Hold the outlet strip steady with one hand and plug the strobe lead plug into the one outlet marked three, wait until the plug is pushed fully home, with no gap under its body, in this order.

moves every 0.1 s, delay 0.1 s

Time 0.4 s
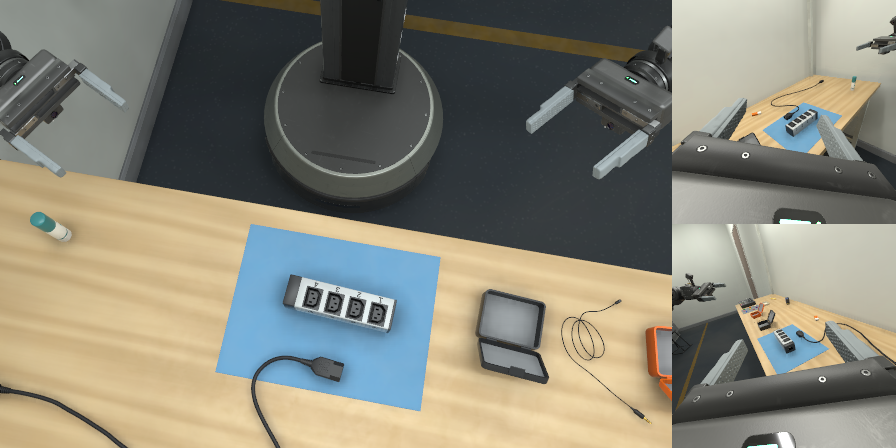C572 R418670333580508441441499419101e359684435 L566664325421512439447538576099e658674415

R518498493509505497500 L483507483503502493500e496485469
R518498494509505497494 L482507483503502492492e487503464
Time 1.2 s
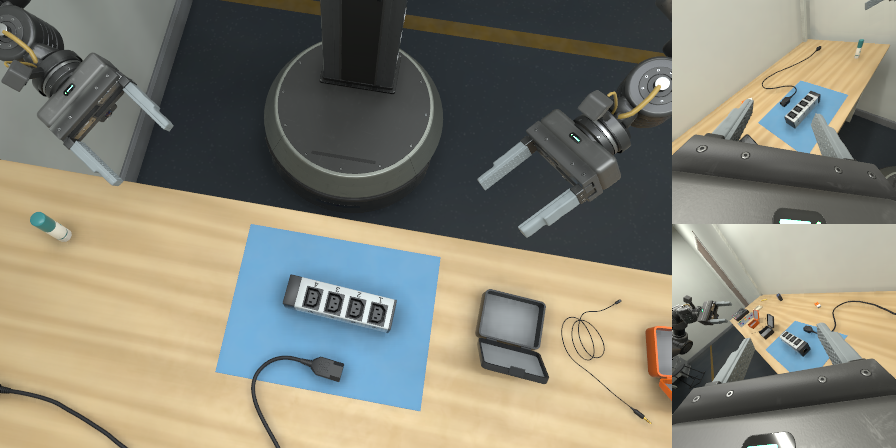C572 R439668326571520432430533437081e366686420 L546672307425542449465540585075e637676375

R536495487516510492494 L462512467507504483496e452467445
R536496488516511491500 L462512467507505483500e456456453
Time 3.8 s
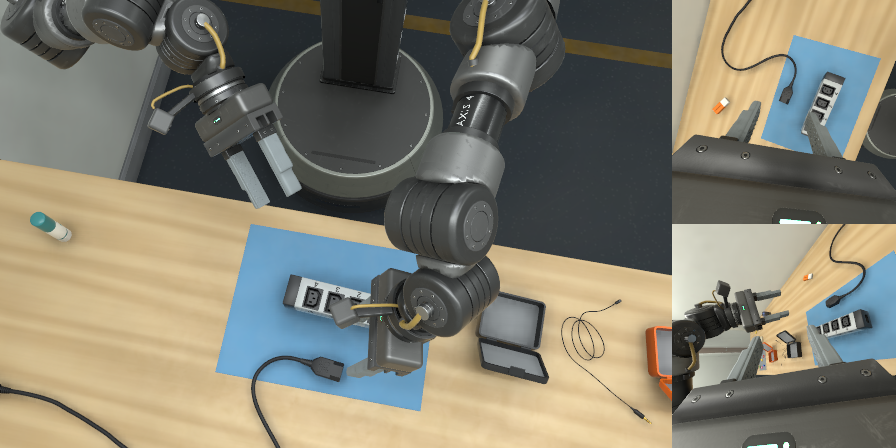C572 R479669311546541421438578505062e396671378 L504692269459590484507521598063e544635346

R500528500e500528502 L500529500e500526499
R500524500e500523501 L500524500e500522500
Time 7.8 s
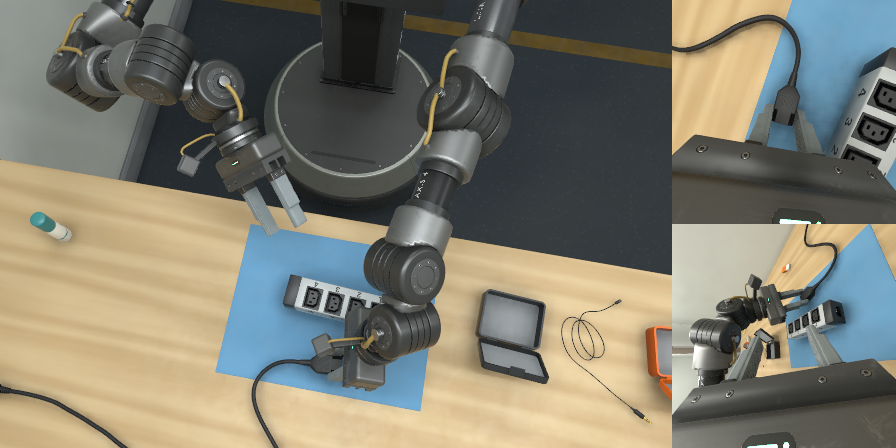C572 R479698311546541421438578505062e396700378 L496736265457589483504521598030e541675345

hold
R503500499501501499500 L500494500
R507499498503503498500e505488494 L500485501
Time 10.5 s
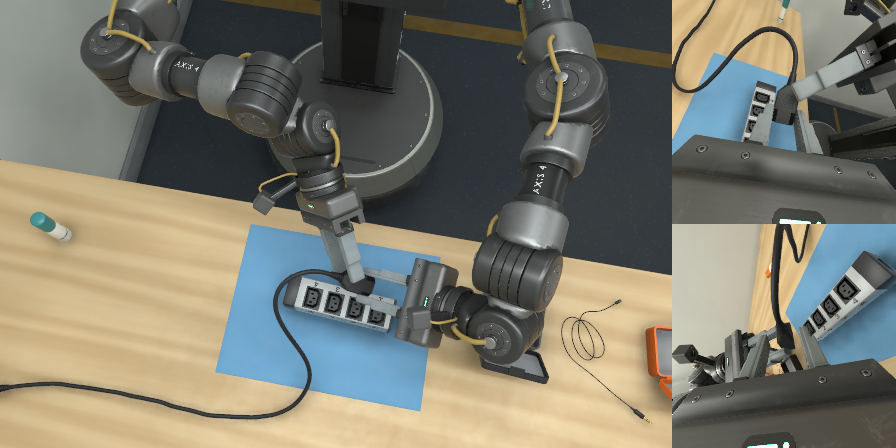C572 R502702293528555422456580541042e424674366 L507705292423553534527479594029e571663342

R502503496
R500501499500500500497
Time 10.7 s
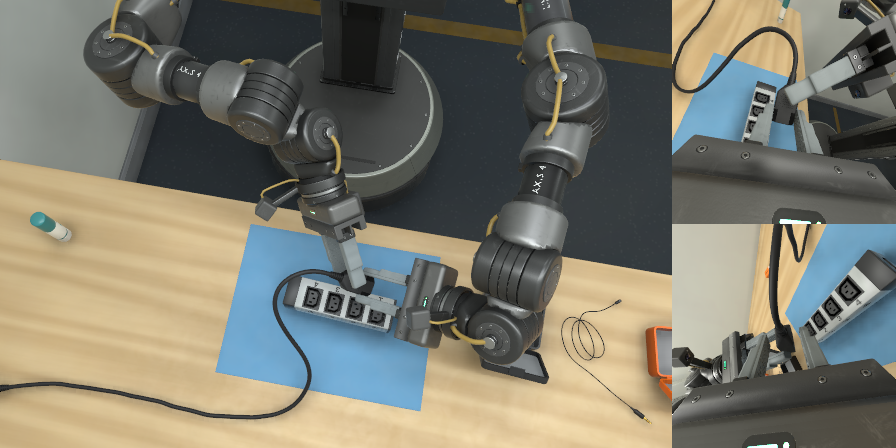C572 R503703292528555421456580541042e425674366 L507705292423553534527479594029e571663342

R500499500500500500497
hold
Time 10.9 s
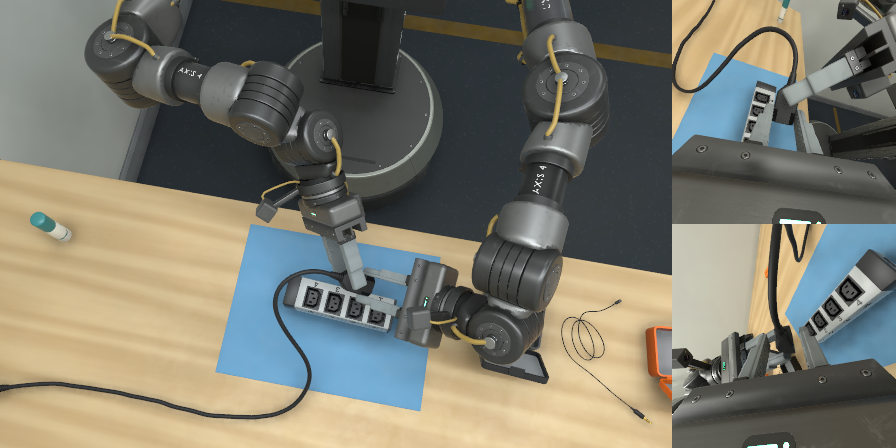C572 R503703292528555421456580541039e425674366 L507705292423553534527479594029e571663342

hold
hold
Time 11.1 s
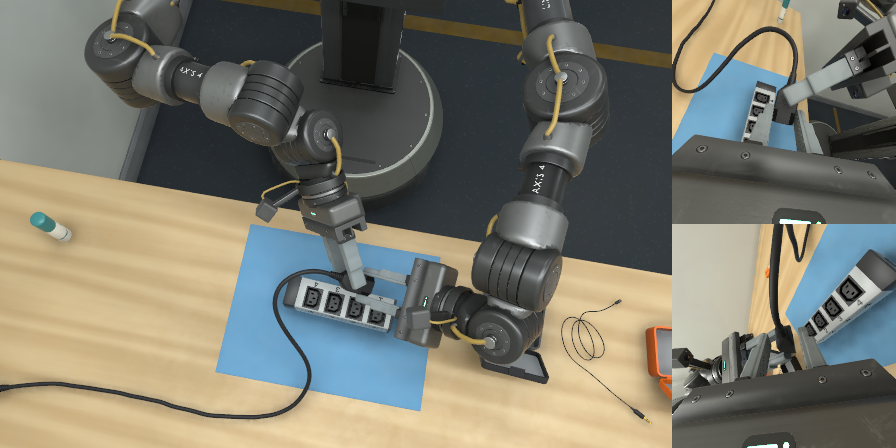C572 R503703292528555421455580541039e425674366 L507705292423553534527479594029e571663342

hold
R499500501500500500461
R499501501
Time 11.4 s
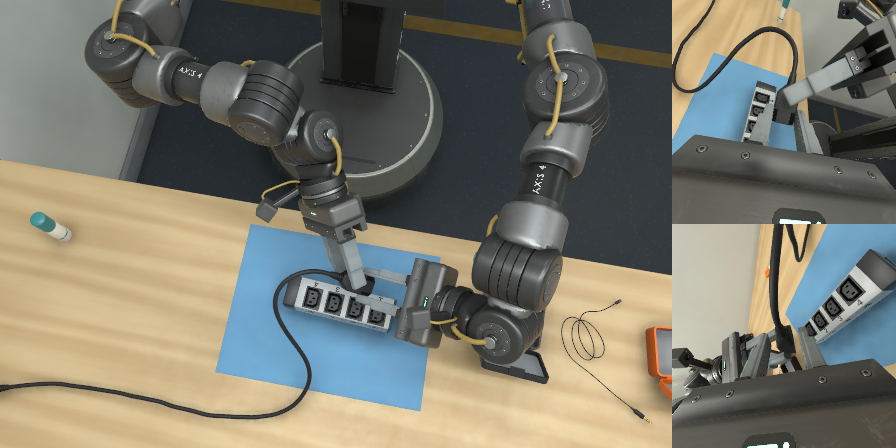C572 R503703292528555421455580541025e425674366 L507705292423553534527479594029e571663342

hold
hold
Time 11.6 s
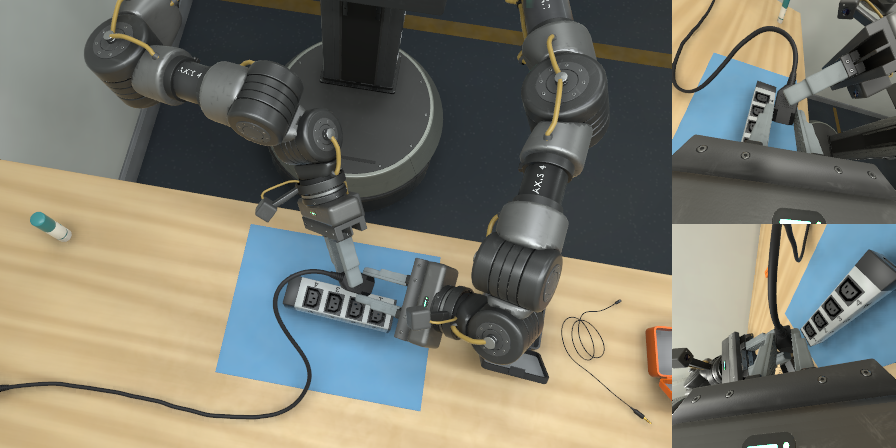C572 R503703293528555421456580541021e425674366 L507705292423553534527479594029e571663342

hold
L500499500500500500515
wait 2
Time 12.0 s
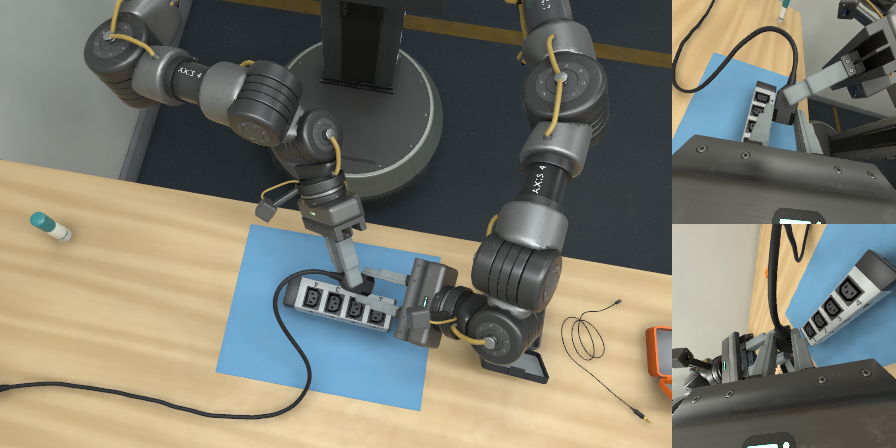C572 R503703293528555421456580541021e425674366 L507705292423553534527479594029e571663342

hold
hold
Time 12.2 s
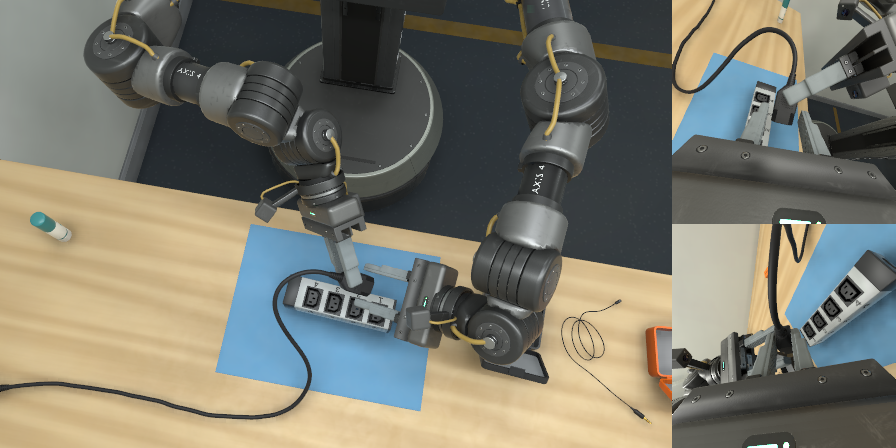C572 R503703293528556422456580541021e425674366 L507705292423553534527479594044e571663342

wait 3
L504497499
L508495498500500500503
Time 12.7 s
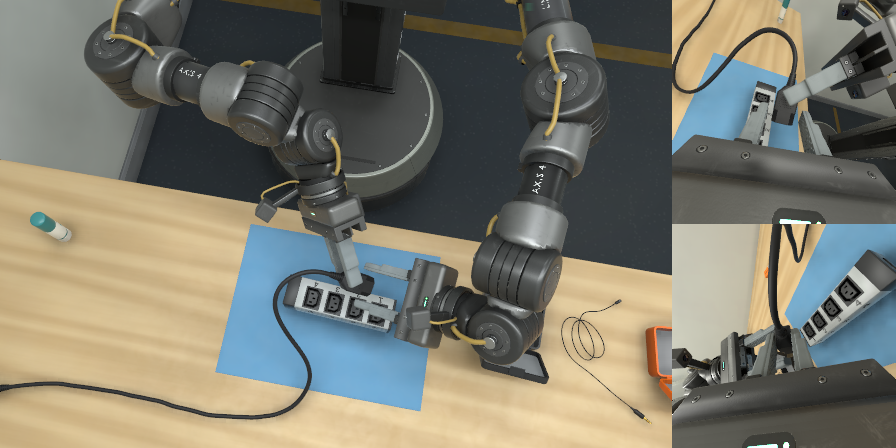C572 R503703293528555422456580541021e425674366 L507705292423553534527479594044e571662342

R500499500 L514491495
R500498500499500501500 L518488492500500500506
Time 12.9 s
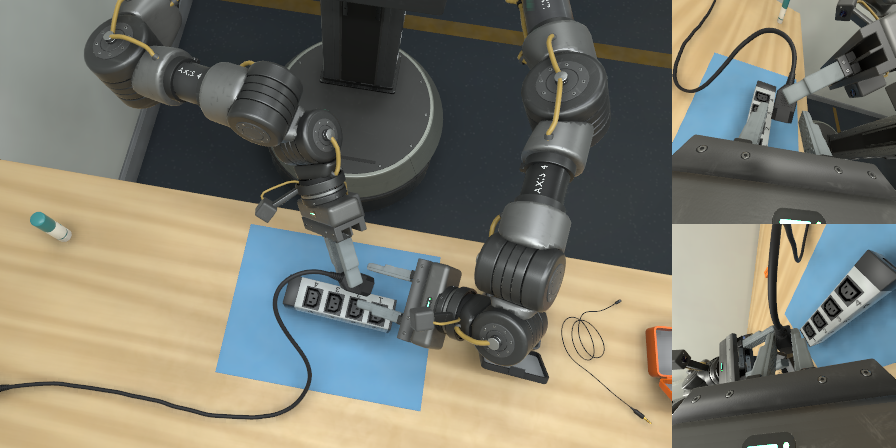C572 R503703293528555422456580541021e425674366 L509704291423553534527479594044e572662343

R498497500499499506500 L521486491
R497496499499498513500 L520487492499500499509
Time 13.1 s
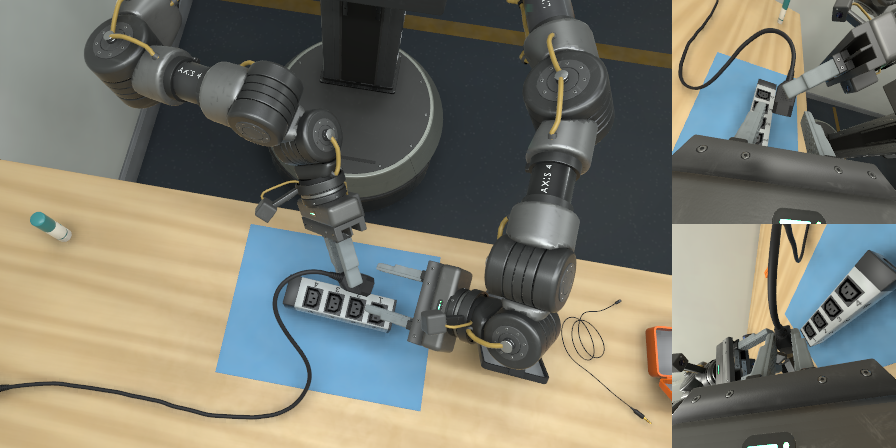C572 R503703292527555421455580540021e425673366 L513701289423553534527479594050e572661343

R495495497498496522500 L516493493496500496500
R495496496498495528500 L512500494494500494511
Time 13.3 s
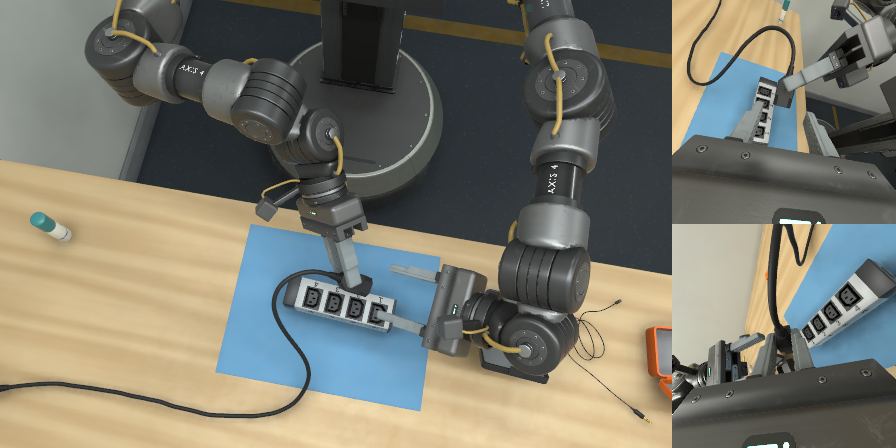C572 R502702292523557421446574539021e429669366 L517699288423554534527480594059e572660343

R493499496499494531500 L508508496493500492500e500491503
R492503497501494532500e534468504 L506513496492499490510e501489503
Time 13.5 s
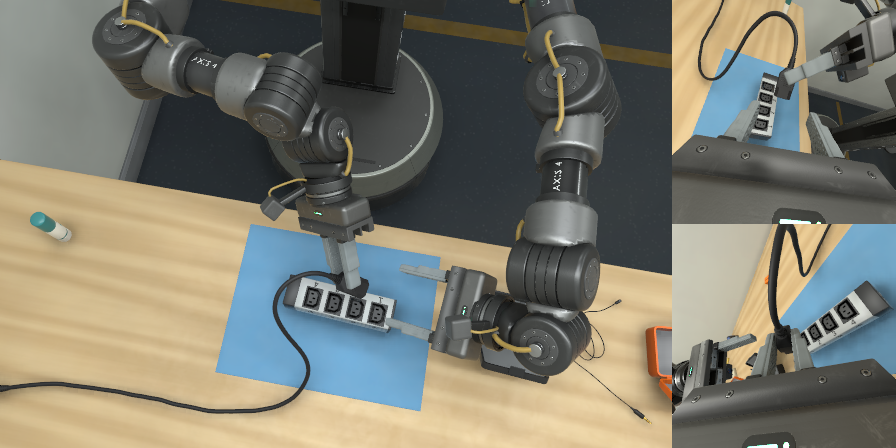C572 R501702291514560421430562535021e435664366 L519699286426560531526483595070e572658343

R492508497502493532500e537466507 L505518497491500489500e502488503
R492510496503493531500e538473507 L505522498490500490504e504490503
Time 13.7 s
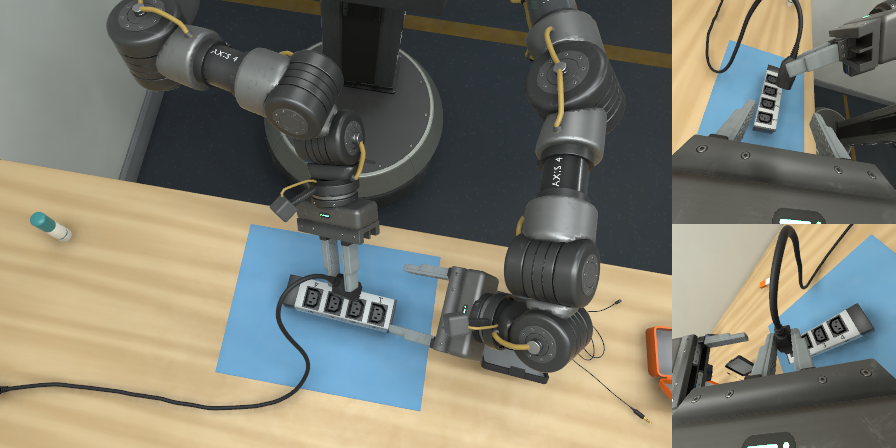C572 R499703290503563422416544532021e442657367 L520703286430566527524487596080e573656344

R493516497504494529500e537488505 L505526497491500490500e504494502
R494519497504495525500 L505529497492500490500e504497501
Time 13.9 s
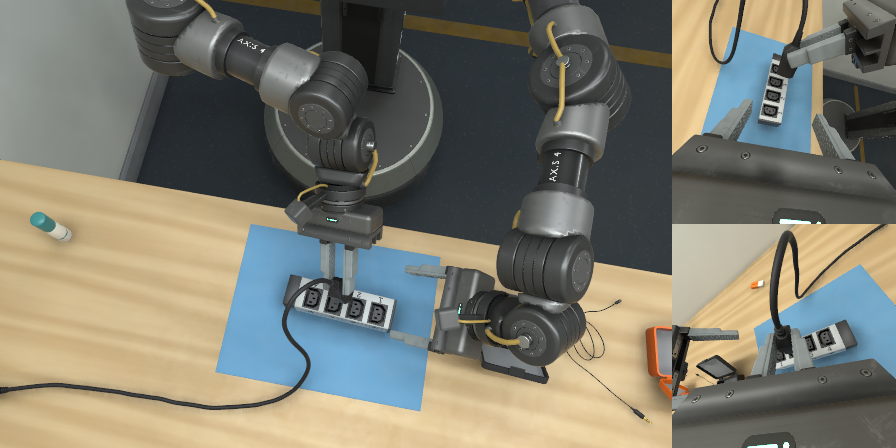C572 R497705289493564424407523528021e450654368 L521707285435573522524492597085e574655344

R496521498503496518500 L504529497492500490500
R498520499502497510500 L503526498493500492500
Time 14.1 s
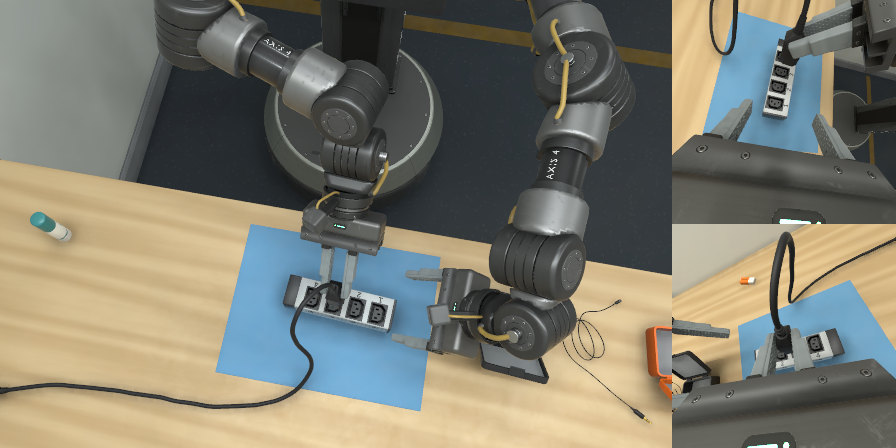C572 R496710289485564425403507525021e455655368 L523714285441578518524495597085e575655344

R499517501501499504500 L503519498495500494500
R499511501 L502513499497500496500
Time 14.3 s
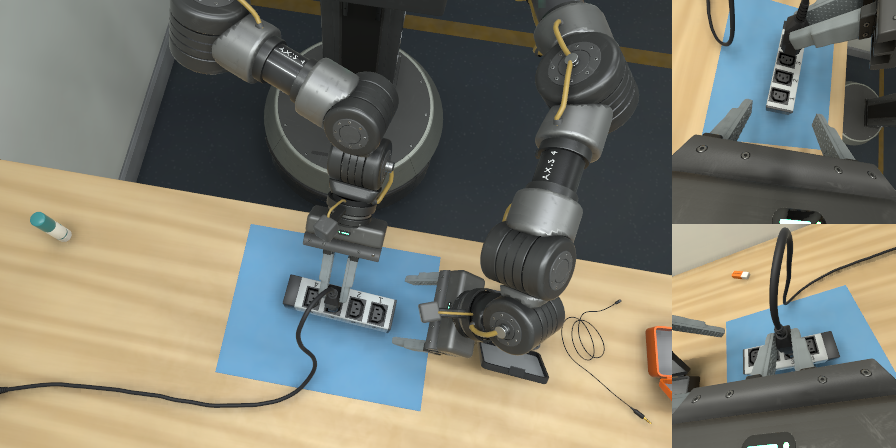C572 R496714289483564426403501523021e456657368 L523719284445582515524499597085e575655344

R500506500 L500507500
L500502500
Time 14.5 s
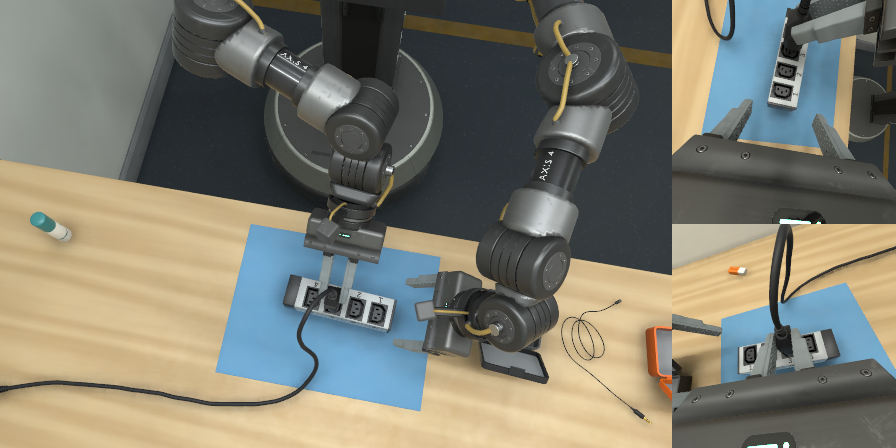C572 R496716289482564426403500524021e456658368 L524721284447584513524500597085e575655344

hold
hold
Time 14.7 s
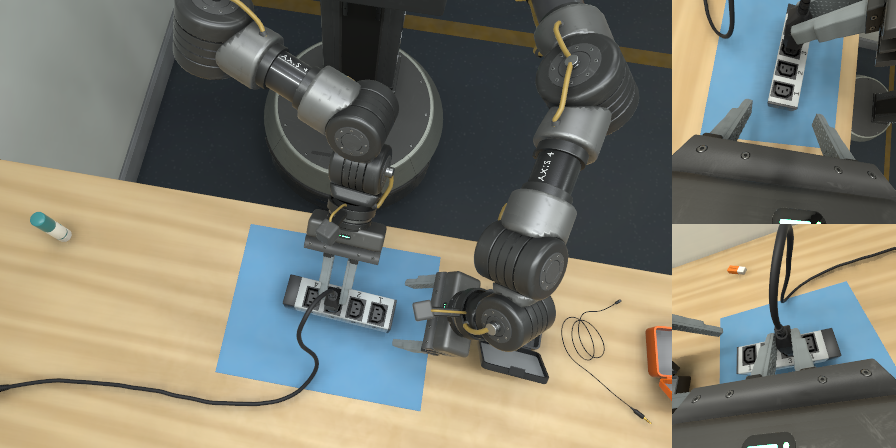C572 R496716289482564426403500524021e456658368 L524721284447584513524500597085e575655344

hold
L495507501
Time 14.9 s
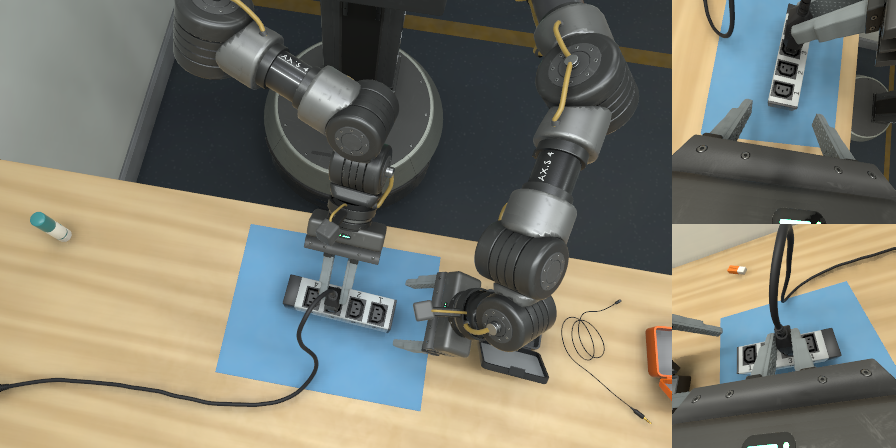C572 R496716289482565426403500524021e456658368 L524721284447584513524500597085e575655344

L490514502500500500494
L486522503
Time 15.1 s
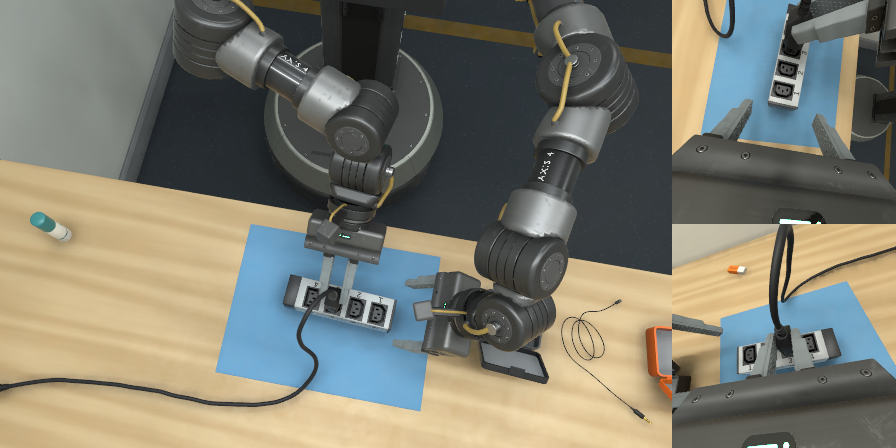C572 R496716289482564426403501524021e456658368 L522723284447584513524500597085e575657344

L485524503499500500491
L485523503
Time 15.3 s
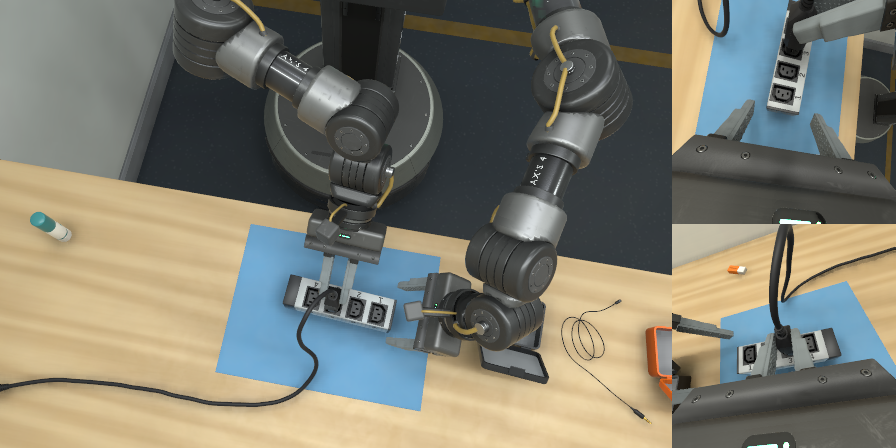C572 R496716289482565426403501524021e456658368 L519728285447584513524500597075e574660343

L488519503
L491514503
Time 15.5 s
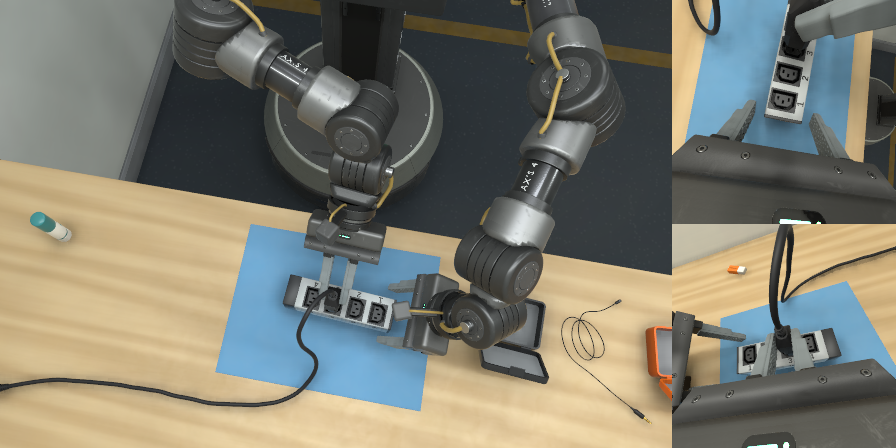C572 R496716289482565426403501524021e456658368 L516732285447584512524500597076e573662343

L494510502
L497505500
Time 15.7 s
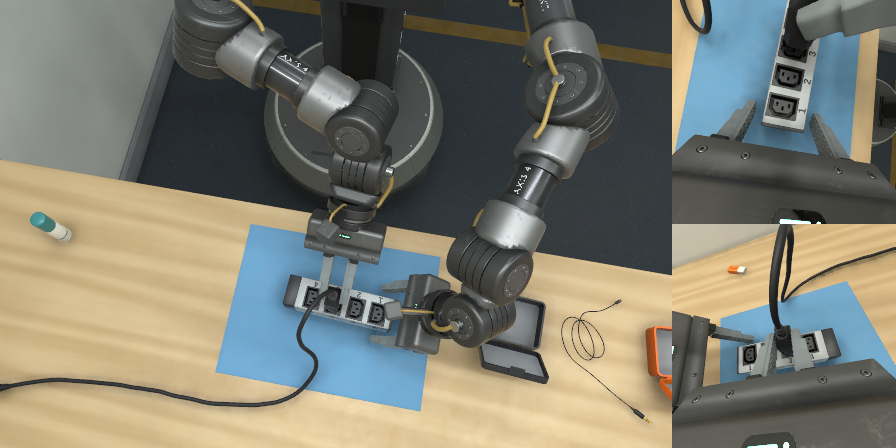C572 R496716289482565426403501524021e456658368 L515735286447584513524500597076e573663342

L499502500500500500497
hold
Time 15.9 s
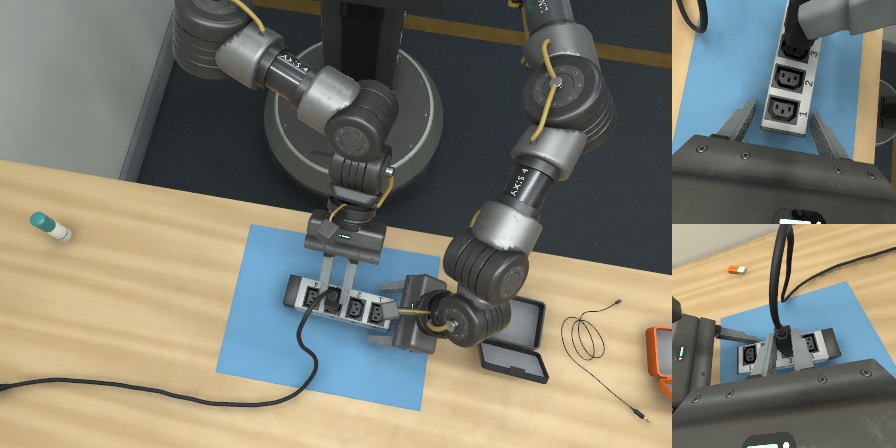C572 R496716289482565426403501524021e456658368 L514736286447584512524501597076e572664342

hold
hold
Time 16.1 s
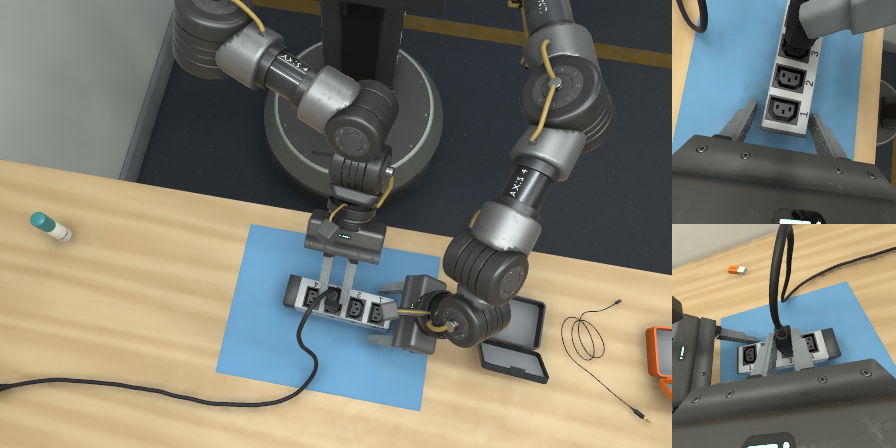C572 R496716289482565426403501524021e456658368 L514736286447584512524500597073e572664342

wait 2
L500500500501500500460
L500500500501499500460
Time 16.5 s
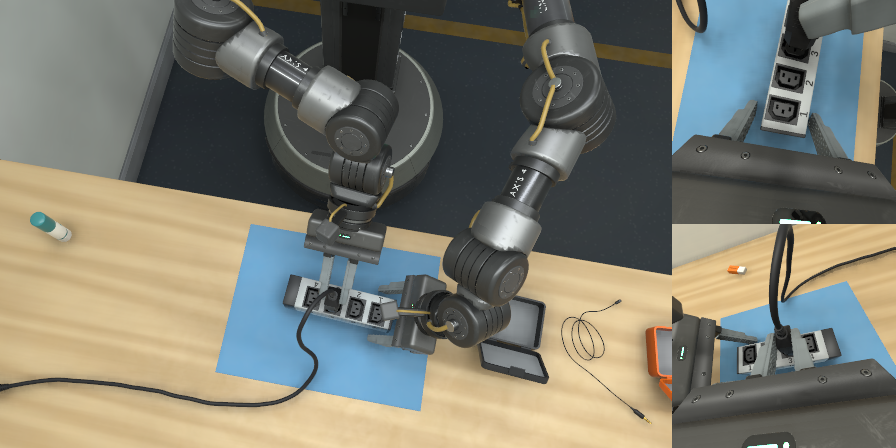C572 R496716289482565426403501524021e456658368 L514736286447584513524500597073e572664342

L499500500500499500460
L500500500500500500460
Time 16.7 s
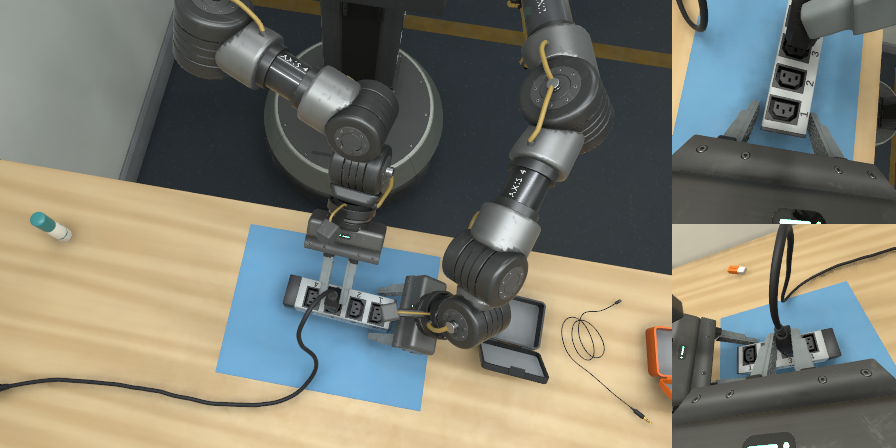C572 R496716289482565426403501524021e456658368 L514736286447584513523500597050e572664342

L500499501500500500460
L500499500500500500490
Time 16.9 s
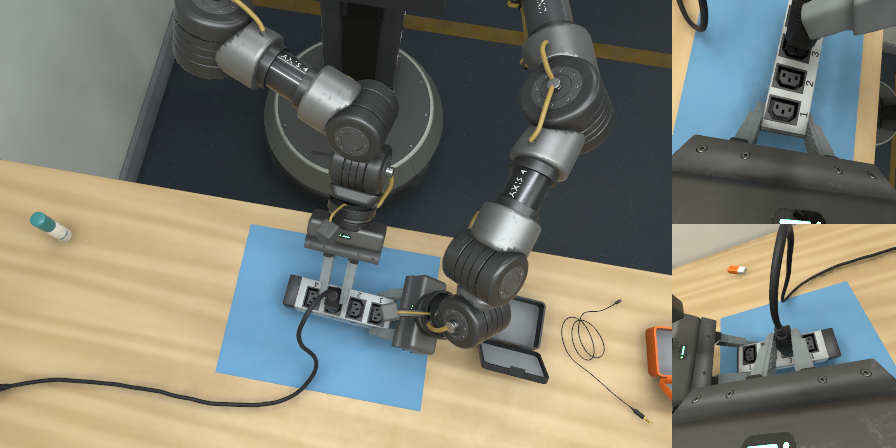C572 R496716289482565426403501524021e456658368 L514736286447584513523500597050e572664342

L500500500500500500490
L500500500500500500490
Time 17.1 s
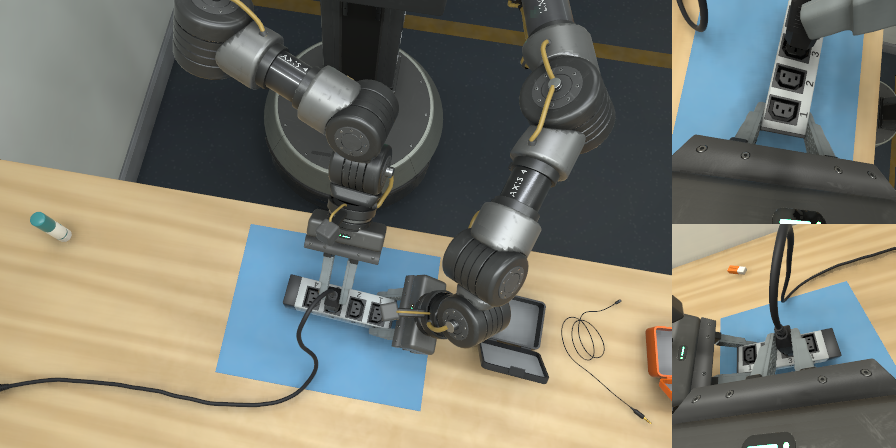C572 R496716289482565426403501524021e456658368 L514736286447584513523500597050e572664342

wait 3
R500502500
R501505500500500501500
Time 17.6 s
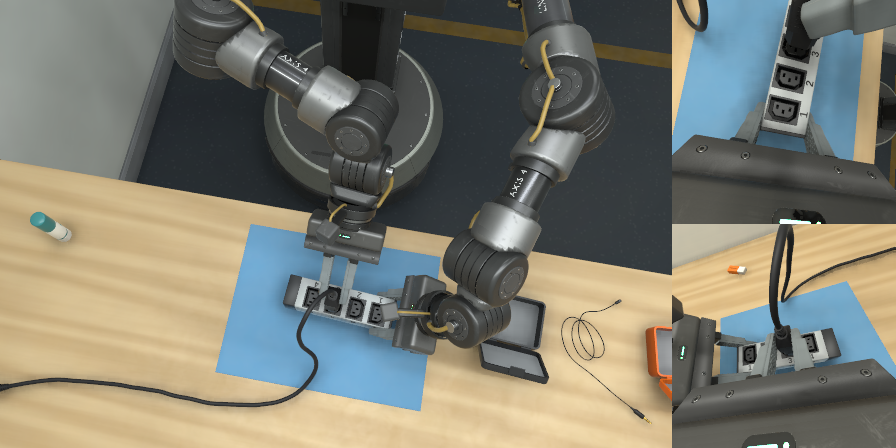C572 R496716289482565426403501524021e456658368 L514736286447584513523500597050e572664342

R501507500499500501500
R501508500499500501500
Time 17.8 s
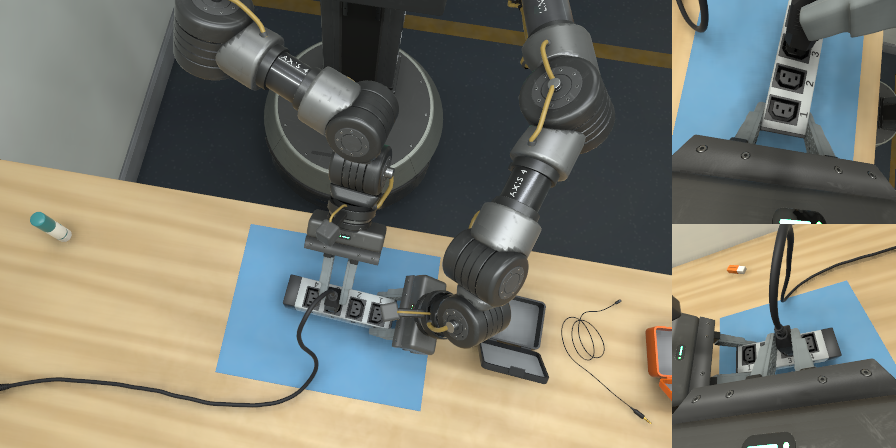C572 R496717289482564426403500524021e457659368 L514736286447584513523500597050e572664342

R501509500
R500508500
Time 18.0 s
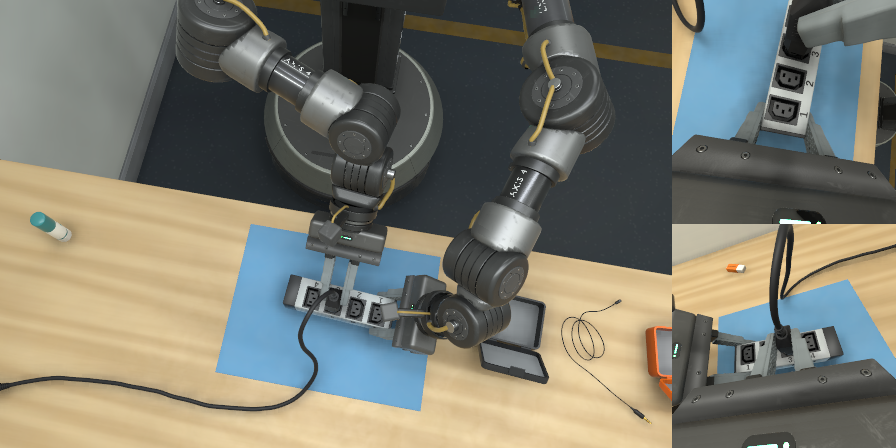C572 R496720289481564425403499524021e458660367 L514736286447584513523500597050e572664342

R500506500
R500504500
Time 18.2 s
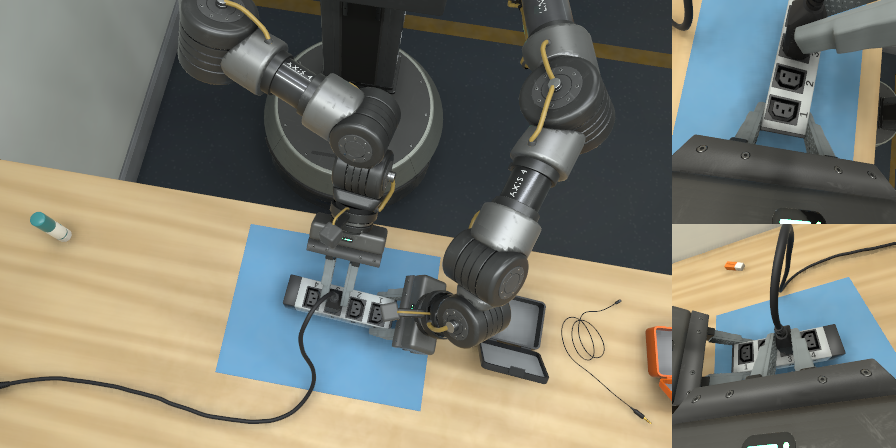C572 R496721288481564425403499524021e457661367 L514736286447584513523500597050e572664342

R500503500
R500502500
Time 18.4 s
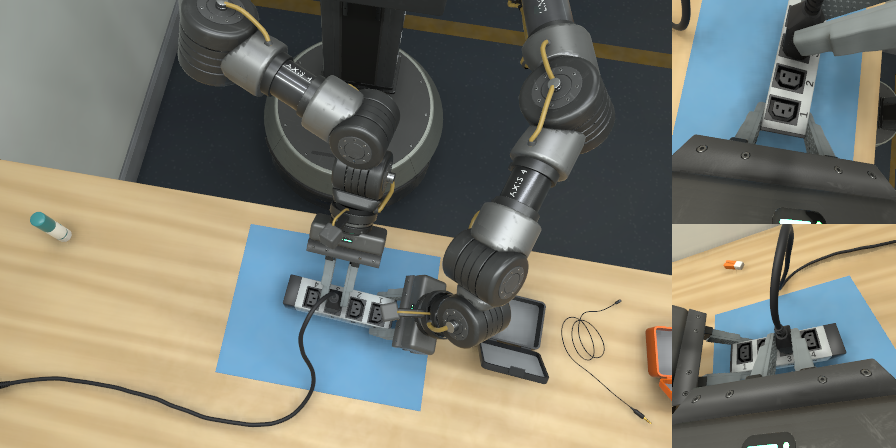C572 R496721288481563425403500524021e457661367 L514736286447584513523500597050e572664342

hold
hold
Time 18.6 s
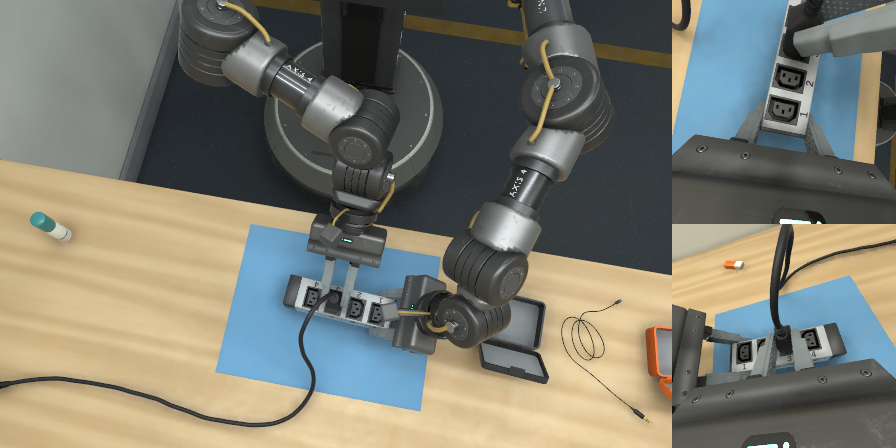C572 R496721288481563425403500524021e457661367 L514736286447584513523500597050e572664342

R500503500
R500505500
R500508500
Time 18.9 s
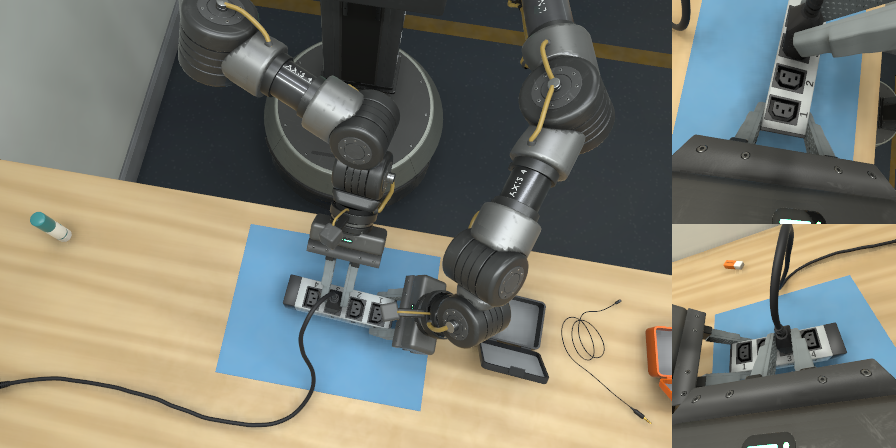C572 R496722289481563425403500524021e457662367 L514736286447584513523500597050e572664342

R500511500
R500514500
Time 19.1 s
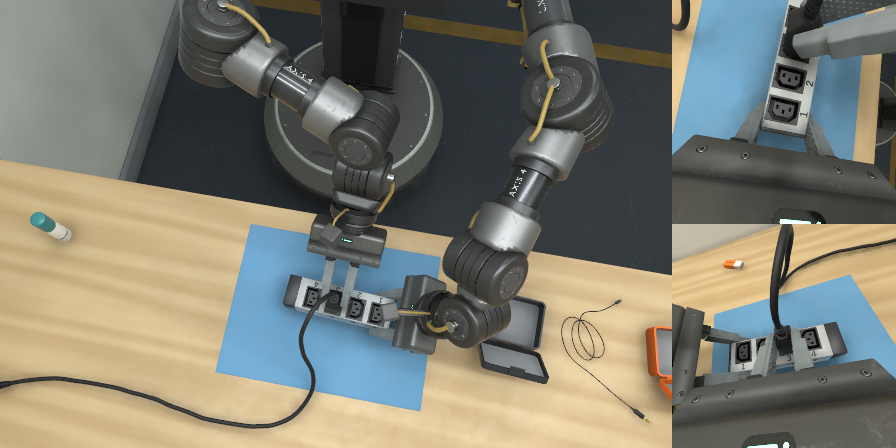C572 R496723289481563424403500524021e458662367 L514736286447584513523500597050e572664342

R500515500
R500518499
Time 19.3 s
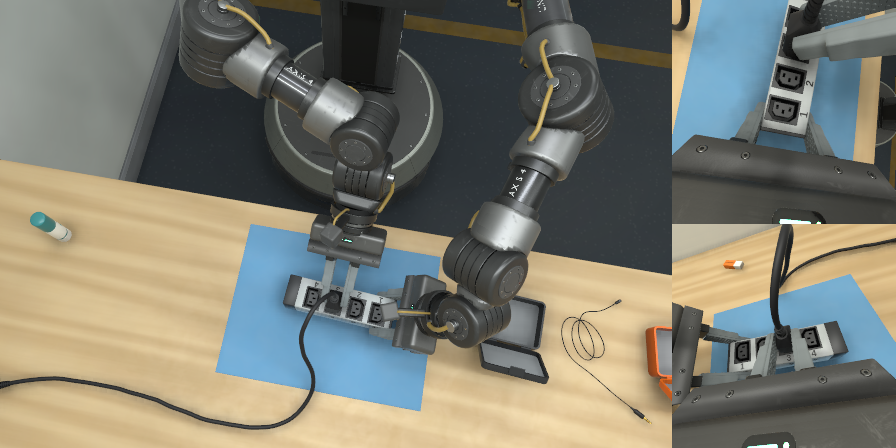C572 R497723289481562424403500524021e458663367 L514736286447584513523500597050e572664342

R500521499
R499521499
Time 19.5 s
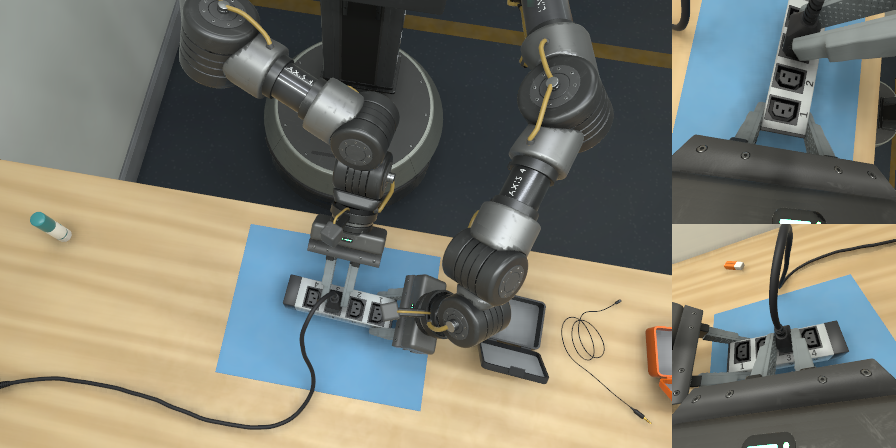C572 R497723289481561423403500524021e458663367 L514736286447584513523500597050e572665342

hold
hold
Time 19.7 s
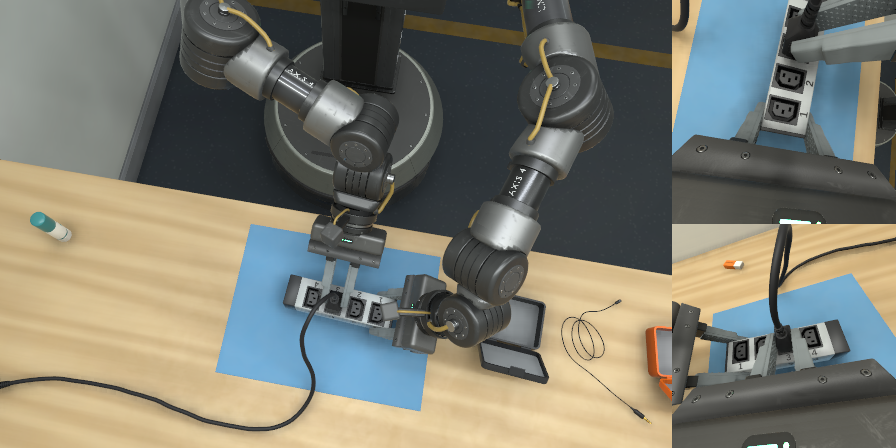C572 R496724289481561423403500524021e457664367 L514736286447584513523500597050e572664342

R500517500
R500514500
R500510500
R500505500
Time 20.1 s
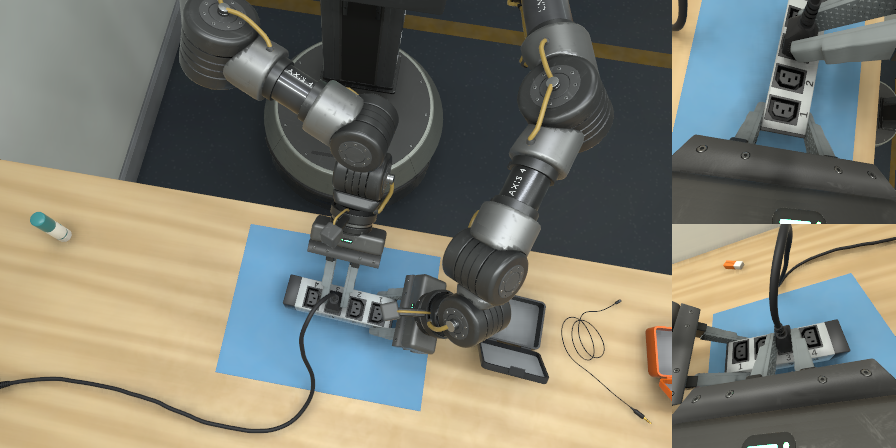C572 R496724289481561423403500524021e457664367 L514736286447584513523500597050e572664342

R500500500
R500498500
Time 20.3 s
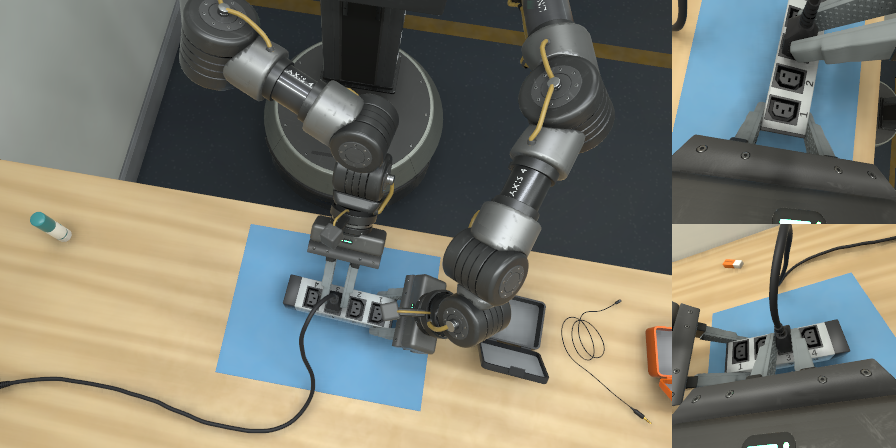C572 R496724288481562424403500524021e457664367 L514736286447584513523500597050e572664342

R500497500
hold
